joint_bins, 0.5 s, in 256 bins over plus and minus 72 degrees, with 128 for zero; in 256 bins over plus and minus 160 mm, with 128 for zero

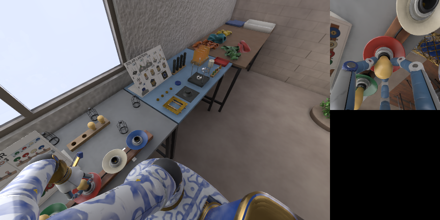R joints -91 41 -68 125 53 50 166, 355 214 943, 1 0 -100, -100 -7 -1, 34, tips 0 -28 147, 20 11 145, -22 13 146. Torso joints 581. Base. Camera -12 90 1602, 41 -51 -76, -78 -62 0

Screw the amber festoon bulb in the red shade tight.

127 128 127 128 127 128 129 71 128 116 132 139 132 132 118 142 134 128 128 128 128
